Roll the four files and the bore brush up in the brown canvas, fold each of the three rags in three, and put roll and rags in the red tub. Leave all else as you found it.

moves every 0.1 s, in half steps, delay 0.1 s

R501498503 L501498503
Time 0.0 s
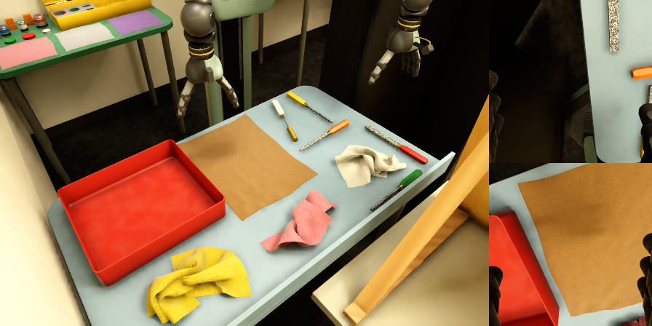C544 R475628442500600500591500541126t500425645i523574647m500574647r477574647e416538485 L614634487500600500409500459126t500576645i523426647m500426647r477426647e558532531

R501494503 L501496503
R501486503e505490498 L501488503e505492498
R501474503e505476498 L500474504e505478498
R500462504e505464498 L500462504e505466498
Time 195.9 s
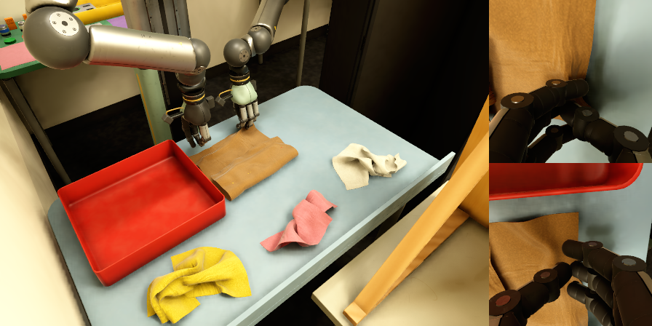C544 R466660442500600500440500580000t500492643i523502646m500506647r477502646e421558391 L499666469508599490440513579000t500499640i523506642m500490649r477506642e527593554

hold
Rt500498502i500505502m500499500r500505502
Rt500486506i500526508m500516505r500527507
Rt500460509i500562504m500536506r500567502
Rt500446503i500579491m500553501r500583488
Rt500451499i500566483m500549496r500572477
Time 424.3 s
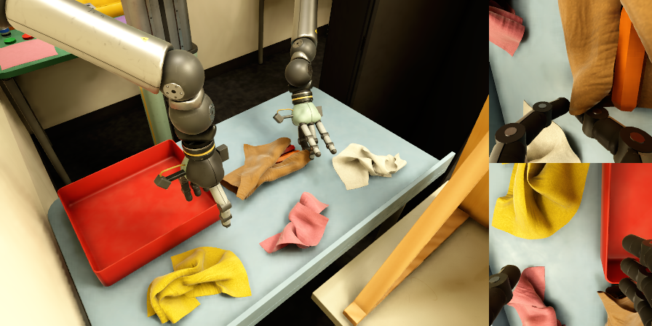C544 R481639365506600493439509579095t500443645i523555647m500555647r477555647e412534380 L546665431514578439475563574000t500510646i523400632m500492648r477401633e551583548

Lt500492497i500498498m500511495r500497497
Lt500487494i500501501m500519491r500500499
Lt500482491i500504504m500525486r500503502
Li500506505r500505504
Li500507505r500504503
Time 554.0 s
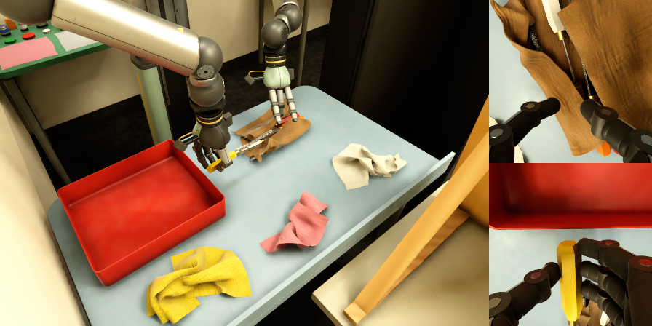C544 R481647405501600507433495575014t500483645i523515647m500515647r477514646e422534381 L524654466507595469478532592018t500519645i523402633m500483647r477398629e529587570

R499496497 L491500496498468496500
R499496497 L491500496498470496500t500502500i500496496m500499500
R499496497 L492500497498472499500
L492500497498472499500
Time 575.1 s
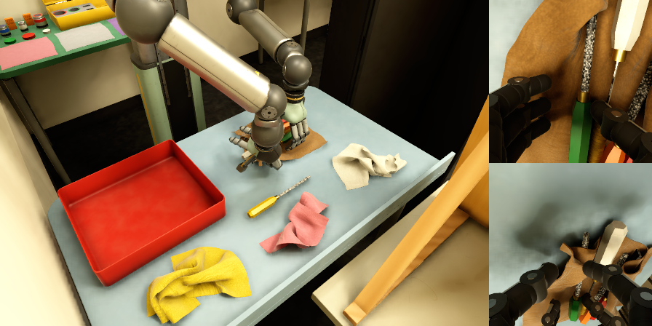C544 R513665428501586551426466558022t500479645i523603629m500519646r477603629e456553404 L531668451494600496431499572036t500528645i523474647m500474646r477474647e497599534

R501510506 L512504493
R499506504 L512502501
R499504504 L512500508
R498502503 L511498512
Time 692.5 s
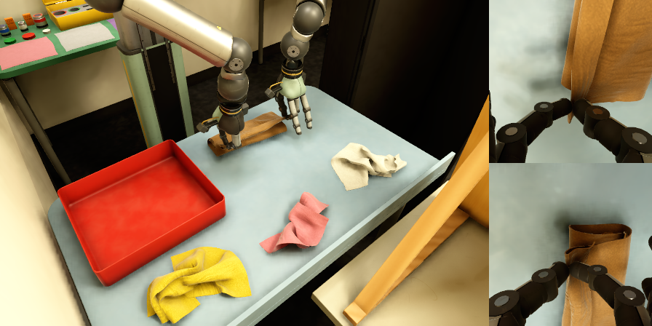C544 R487660438489597521441476577000t500490645i523578645m500506647r477577645e434546424 L532659470498600503443497582000t500511645i523416643m500494646r477420644e555549528

R498512499 L499514497502500501500
R500512500 L498512499
R498510499502500501500 L500510500
R498508499 L500508500500500500500
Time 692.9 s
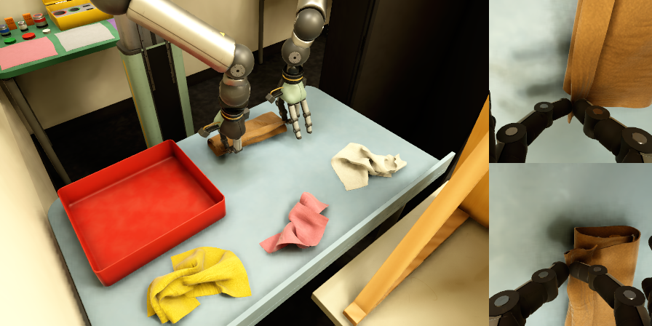C544 R487663438488597522441475577000t500490645i523578645m500506647r477577645e436548427 L533662469497600504443496582000t500511645i523416643m500494646r477420644e553550526

R497504501 L498504499
L497502501
L499500502500500500500e498496489
hold
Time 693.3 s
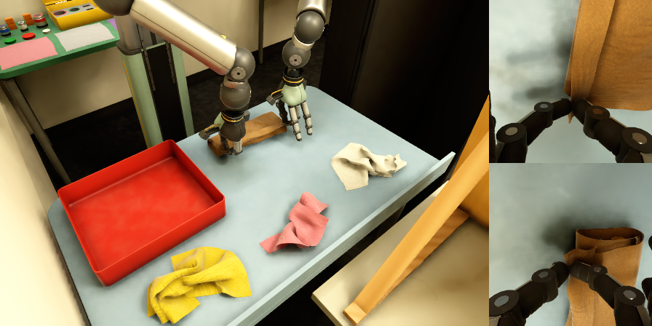C544 R487664438488597523441474577000t500490645i523578645m500506647r477577645e437549428 L533663469497600504443495582000t500511645i523416643m500494646r477419644e553551526

L498496499
hold
hold
R496492502498500499500 L497490501
R496482502497500498500 L496480502498500499500
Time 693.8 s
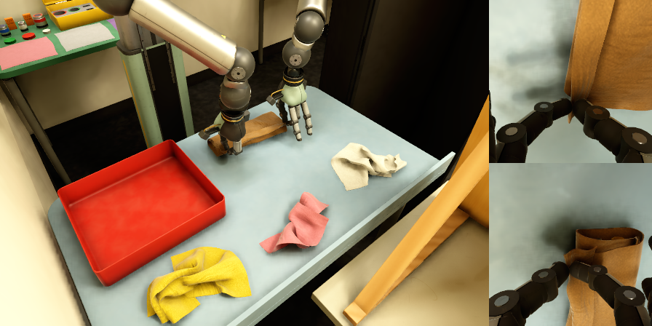C544 R487664438488597523441474577000t500490645i523578645m500506647r477577645e437549428 L533663469497600504443495582000t500511645i523416643m500494646r477419644e553550525

R495472504493500496500 L496470502497500498500
R492466504492502494500 L498466503495500497500
R494466506493502496500 L498466503496500495500
R495474504495500497500 L498474503498500496500
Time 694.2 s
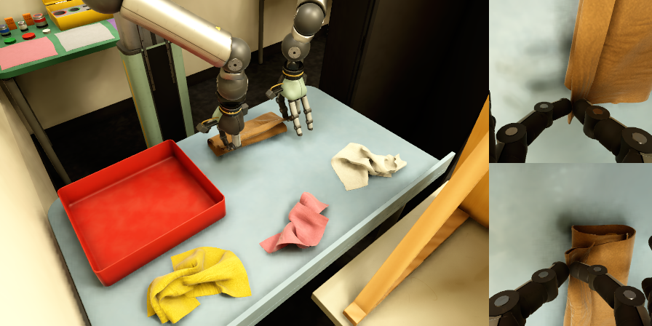C544 R487660438490598519441479578000t500490645i523578645m500506647r477577645e433546423 L533659469498600502443497582000t500511645i523416643m500494646r477419644e556548528

R497482501495500497500 L498482499497500498500
R498488499498500496500 L499488497
R502490494498500496500 L502490497498500499500
R504492493497500498500 L503492495497500498500
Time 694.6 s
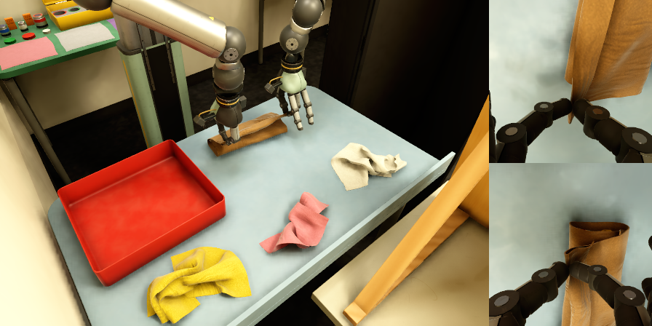C544 R486655438493599515441484579000t500490645i523578645m500506647r477577645e430543420 L533654469500600499443501582000t500511645i523416643m500494646r477420644e557546529

R506492492497500498500 L506494492
R507492490497500498500 L507494490498500499500
R508492488 L507492490498500499500
R509492487497500498500 L507494490498500496500
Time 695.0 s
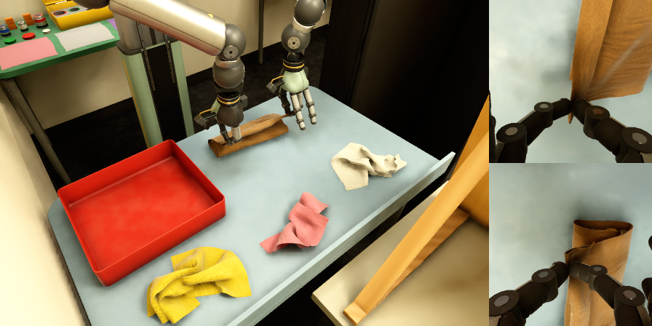C544 R488653436495599513440487579000t500490645i523578645m500506647r477577645e430542419 L534653467501600498443503582000t500511645i523416643m500494646r477420644e557546529

R508494488 L508494488
R505496489498500499500 L505494489498500499500
R504496491498500499500 L504496491
R506496492 L504496493498500499500
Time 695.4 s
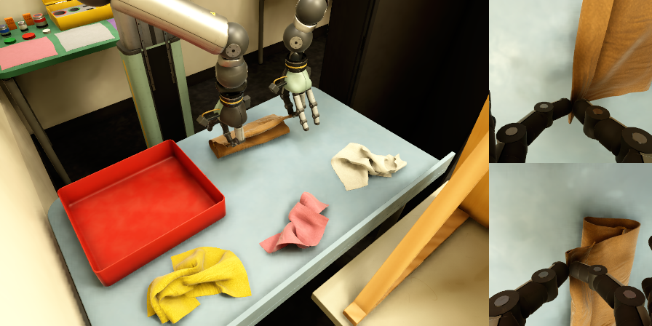C544 R490653434496599511440488579000t500490645i523578645m500506647r477577645e431541420 L536652465503600497443504582000t500511645i523416643m500494646r477419644e557545528

R503496495498500499500 L503496495
R499498497 L502498497
R498498499 L499498497
hold
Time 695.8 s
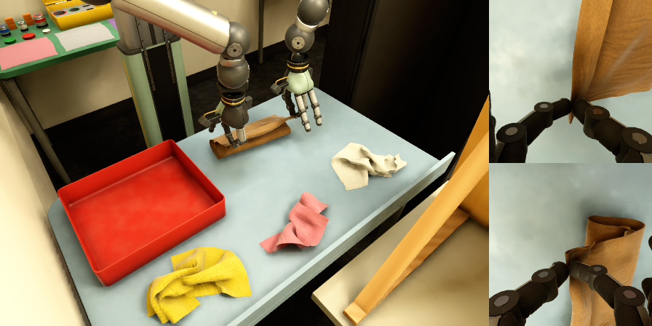C544 R491652432496599510440489579000t500490645i523578645m500506647r477577645e431541420 L537652463503600496443505582000t500511645i523416643m500494646r477420644e557545527

hold
hold
hold
hold
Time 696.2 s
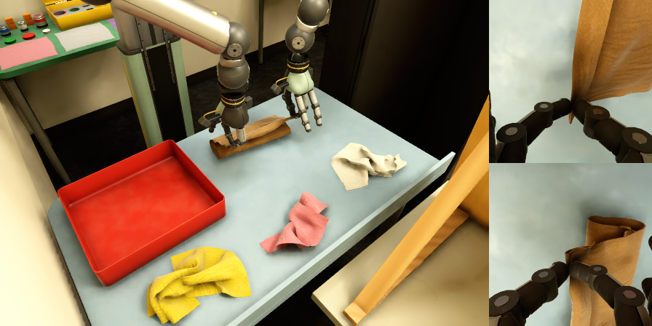C544 R491652432496599510440490579000t500490645i523578645m500506647r477577645e432541420 L538652463503600496443505582000t500511645i523416643m500494646r477420644e557545527

hold
hold
hold
hold
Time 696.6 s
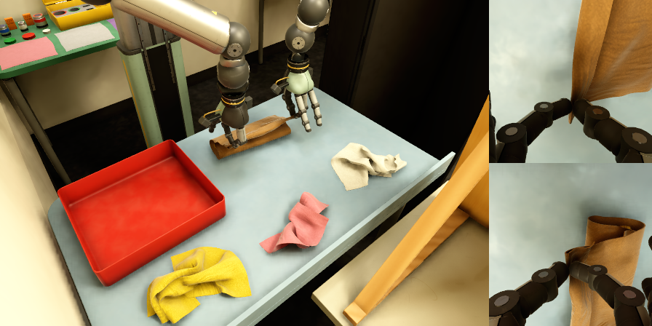C544 R491652432496599510440490579000t500490645i523578645m500506647r477577645e432541420 L538652463503600496443505582000t500511645i523416643m500494646r477420644e557545527

hold
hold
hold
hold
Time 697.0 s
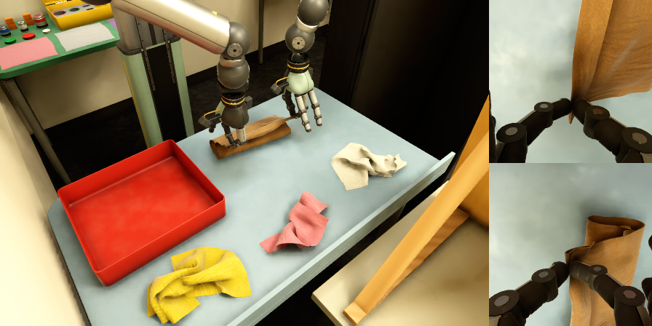C544 R491652432496599510440490579000t500490645i523578645m500506647r477577645e432541420 L538652463503600496443505582000t500511645i523416643m500494646r477419644e557545527

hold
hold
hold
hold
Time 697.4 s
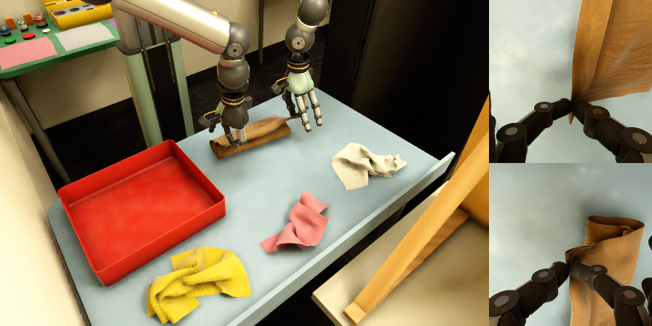C544 R491652432496599510440490579000t500490645i523578645m500506647r477577645e432541420 L538652463503600496443505582000t500511645i523416643m500494646r477420644e557545527

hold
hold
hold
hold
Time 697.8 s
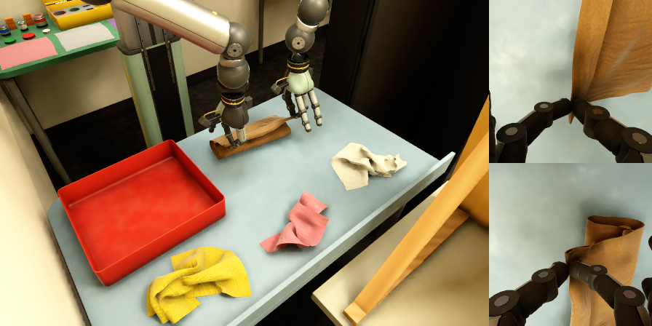C544 R491652432496599510440490579000t500490645i523578645m500506647r477577645e432541420 L538652463503600496443505582000t500511645i523416643m500494646r477420644e557545527

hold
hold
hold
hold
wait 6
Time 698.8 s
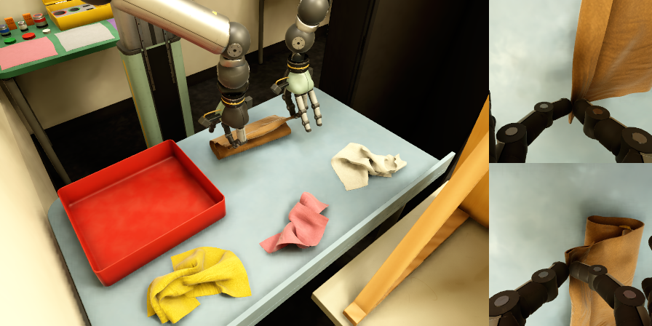C544 R491652432496599510440490579000t500490645i523578645m500506647r477577645e432541420 L538652463503600496443505582000t500511645i523416643m500494646r477420644e557545527

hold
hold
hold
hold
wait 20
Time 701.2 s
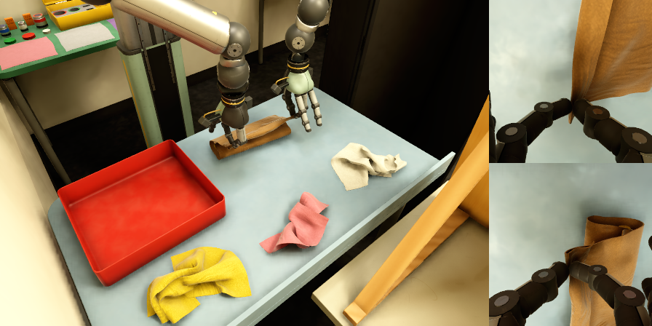C544 R491652432496599510440490579000t500490645i523578645m500506647r477577645e432541420 L538652463503600496443505582000t500511645i523416643m500494646r477419644e557545527

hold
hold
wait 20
R494492506 L493490507
R489486512 L488482514
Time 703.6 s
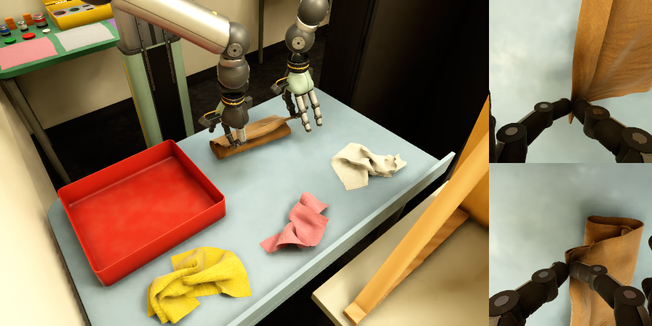C544 R491652432496599510440490579000t500490645i523578645m500506647r477577645e432541420 L538652463503600496443505582000t500511645i523416643m500494646r477420644e557545527

R482478519 L484472521
R479472524e486482486 L480468527502500501500e511482509
R480470527 L476466529
R477474528 L476470529503500502500
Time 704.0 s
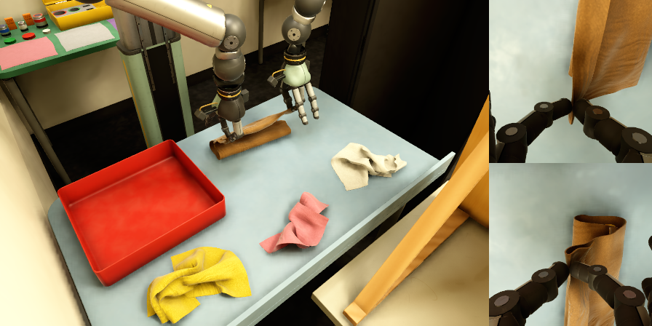C544 R489649435496599510440490580000t500490645i523578645m500506647r477577645e429538417 L535647466503600496443505582000t500511645i523416643m500494646r477420644e559542530

R478480526 L478476529
R479484524 L478480529
R480484527 L478484529503500502500
R480484527 L476484529
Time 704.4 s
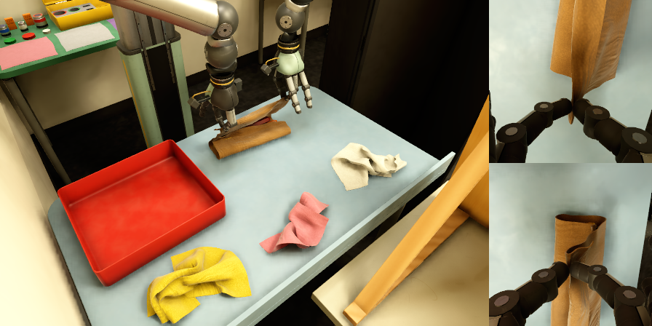C544 R484644441496599510440490580000t500490645i523578645m500506647r477577645e425537415 L530641473502600497443503582000t500511645i523416643m500494646r477420644e561540534

R481486526 L477486528503500502500
R482490524 L481488526
R485492519 L485490519
R489494512 L489494512502500501500
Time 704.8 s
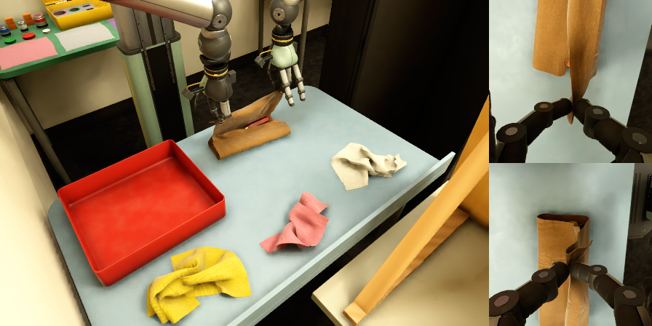C544 R480641446496599510440490580000t500490645i523578645m500506647r477577645e423536413 L526638479500600499443501582000t500511645i523416643m500494646r477420644e562540536

R494496506 L494496506
hold
L497498501
hold
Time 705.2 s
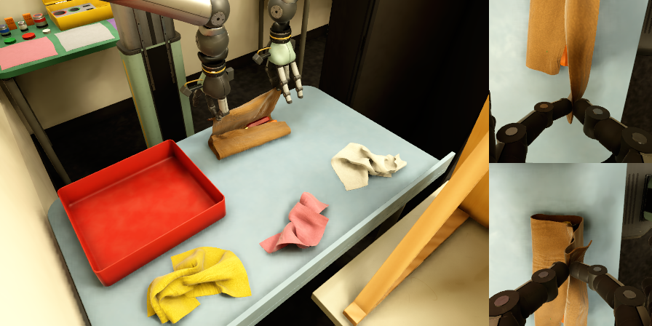C544 R479640448496599510440490580000t500490645i523578645m500506647r477577645e422536413 L524638480500600500443500582000t500511645i523416643m500494646r477419644e562540537

R496498502 L495498504
R491500511 L489500512
R484502521 L483502522498500499500
R473506533499500497500 L474506536
R466506544 L465510546497500498500
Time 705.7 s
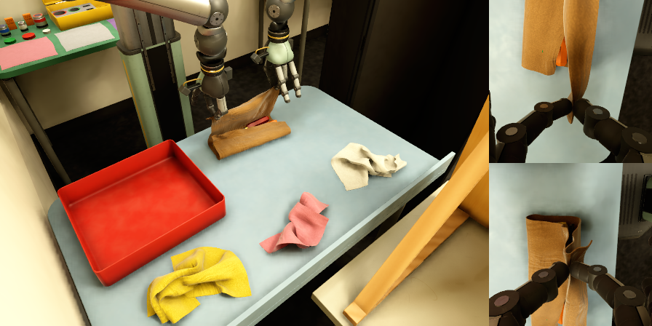C544 R478641450496599510440489579000t500490645i523578645m500506647r477577645e422537413 L523638482500600500443500582000t500511645i523416643m500494646r477419644e562541538

R462508549498500499500 L461512548e499510516
R465510546498500499500 L461512548498500496500e499510512
R469514539498500499500 L467514543498500496500e498514513
R472516534498500499500 L470518538497500498500e496518517
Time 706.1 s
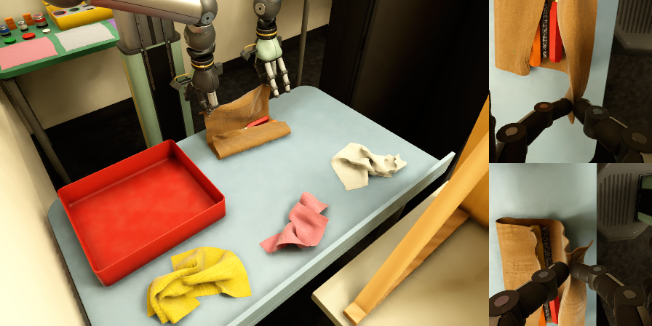C544 R471643460498600509440491580000t500490645i523578645m500506647r477577645e419540413 L515641492502600498443503582000t500511645i523416643m500494646r477419644e562543542

R475518531497500498500 L472522534497500498500e496518517
R475522531 L474526536495500497500e495520516
R477526531498500499500 L476528532495500497500
R480528527497500498500 L477530531497500498500
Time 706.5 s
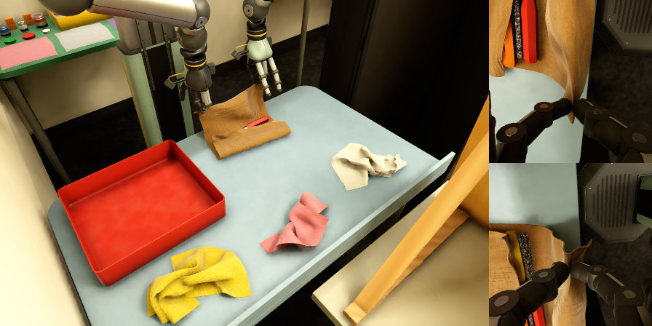C544 R466646465499600507440493580000t500490645i523578645m500506647r477577645e419545415 L510645499504600495443506582000t500511645i523416643m500494646r477419644e561547546

R482530524 L477534528497500498500
R481534521499500497500 L479540524
R481540521499500497500 L480544523498500499500
R482540519e500524514 L483544522
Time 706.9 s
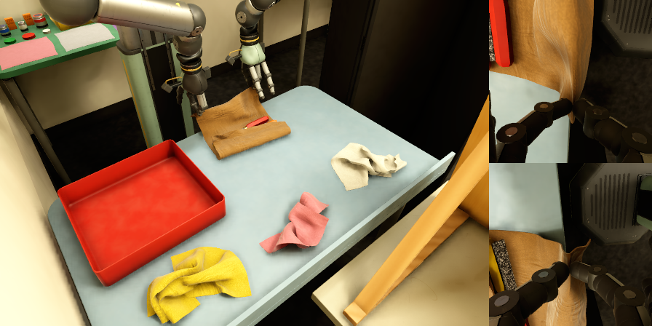C544 R462654472500600506440495580000t500490645i523578645m500506647r477577645e418550417 L505653506506600493443509582000t500511645i523416643m500494646r477419644e559553549

R486532517498500499500e504516512 L486534517498500499500
R491522511 L491524511
R494512506 L494512506
hold
